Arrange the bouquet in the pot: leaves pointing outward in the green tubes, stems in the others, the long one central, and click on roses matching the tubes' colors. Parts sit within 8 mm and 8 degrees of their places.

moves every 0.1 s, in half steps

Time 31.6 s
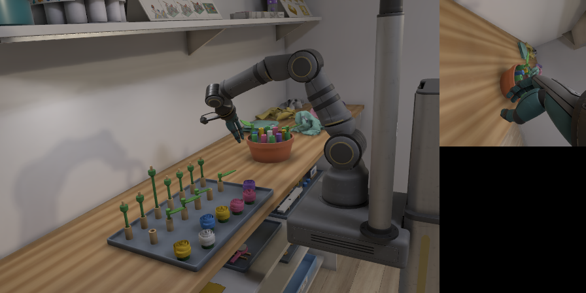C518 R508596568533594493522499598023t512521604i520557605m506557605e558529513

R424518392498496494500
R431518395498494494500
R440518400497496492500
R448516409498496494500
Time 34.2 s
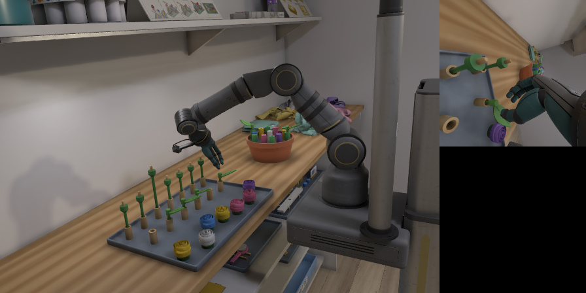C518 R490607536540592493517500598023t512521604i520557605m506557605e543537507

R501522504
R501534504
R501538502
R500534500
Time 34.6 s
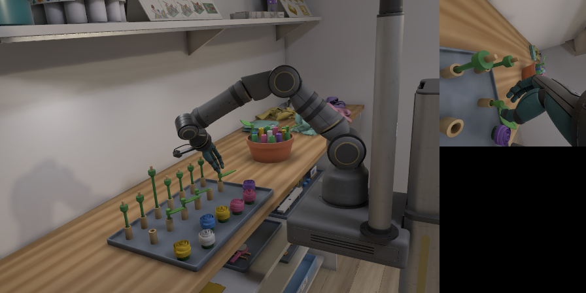C518 R490612536540592493517500598023t512521604i520557605m506557605e541538508

R501526502t500502500i500498500m500497500
R501516502t500504500i500496500m500495500
R501508502i500496500m500495500
Rt500503500i500496500m500495500
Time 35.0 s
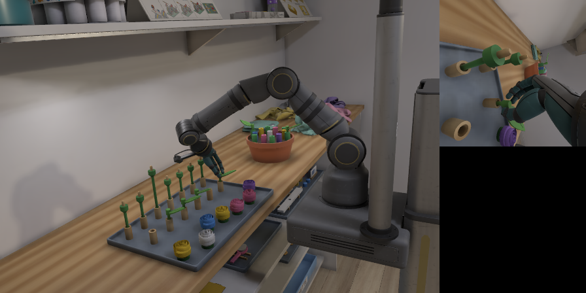C518 R490615536540592493517500598017t512524604i520554605m506554605e540539508

Rt500503500i500496500m500495500
Rt500503500i500496500m500495500
Rt500503500i500495500m500495500
Rt500499500i500495500m500499500
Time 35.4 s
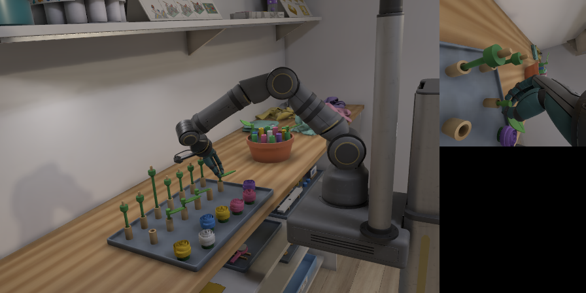C518 R490616536540592493517500598009t513527604i520549605m506548606e540539508

Rt500503499i499499499m500498499
Rt501507498i499499499m499497498
R500498500
R501482502i499497499m500497499
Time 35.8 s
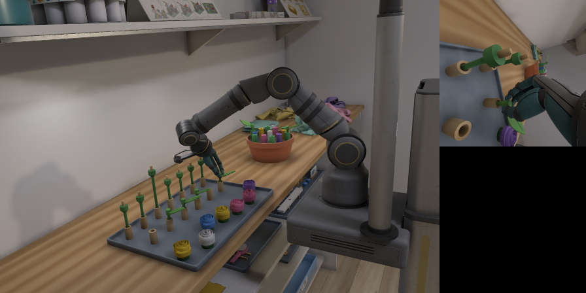C518 R490616536540592493517500598008t513528604i520549605m505547605e540539508

R501462502t500506499i499496499
R501440502
R501430504500498500500t500505499i500497499
R502434516502492499500t500504499i500498499
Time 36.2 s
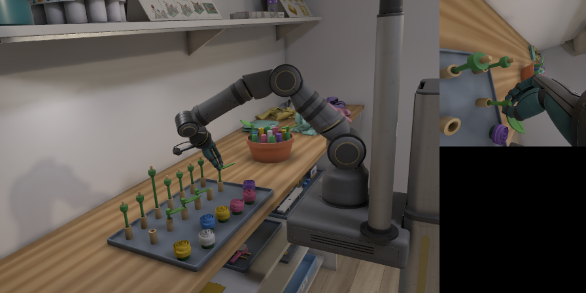C518 R490607536539592494517500599008t513527604i520549605m506547606e543537507

R505444531502486499500
R506454554500474500500
R511462571499466498500
R515468585499458498500
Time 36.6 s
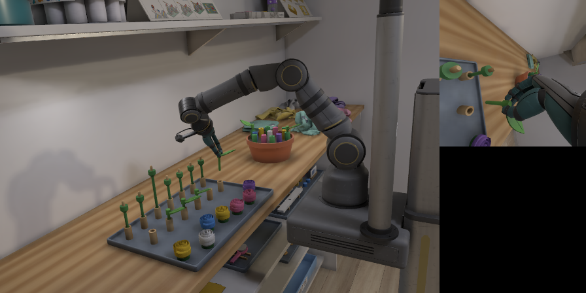C518 R491599544540591499504499600008t513527604i520549605m506547605e548534508

R518472588499454498500
R520476591500452500500
R523478592500454500500
R524480590500454500500
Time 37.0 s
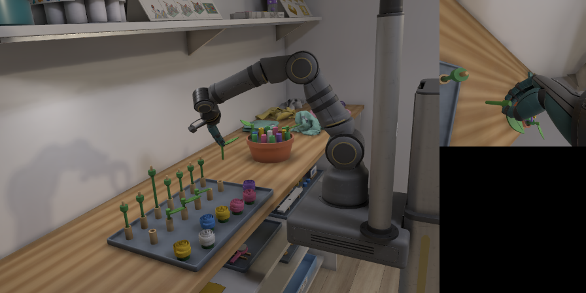C518 R494594559540591509477500597008t513527604i520549605m506547605e556529509

R527478591500454500500
R530478589500454500500
R533478589500454500500
R537480587500454500500t500505499
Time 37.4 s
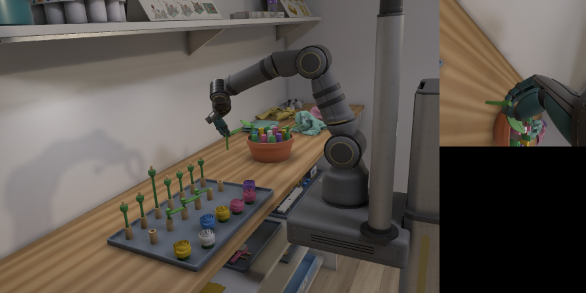C518 R499591575536591520451500587008t513527604i520549605m506547605e564526510

R538480586500452500500t500506498i499497499
R541480586500452500500
R544480584500452500500
R546478583502454499500
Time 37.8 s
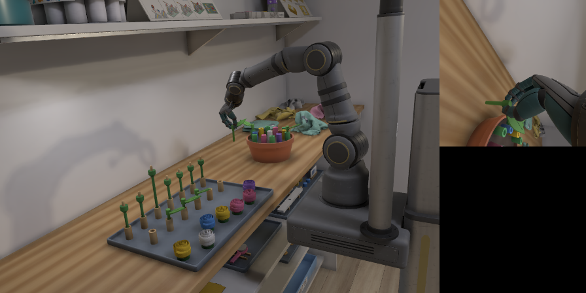C518 R506587590529591529429501570008t513528604i520549605m506547606e570525510

R549478583502454499500
R551478584502454499500
R553478582502452499500
R555478579502452499500
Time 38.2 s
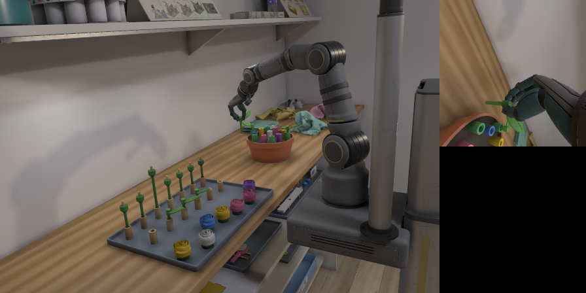C518 R514584604521591536413501548008t513528604i520549605m506547606e573525514

R557478577502452499500
R558480576500452500500
R560480575501452502500e527524569
R563480573501452502500
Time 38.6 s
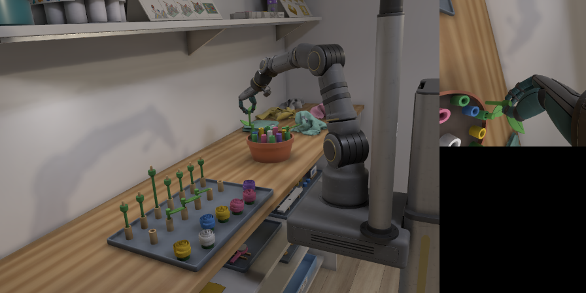C518 R524580617511591540403502522008t513528604i520549605m506547606e576528524

R564482570503452500500
R564488567502454499500
R561494562502458499500
R558502555500462500500
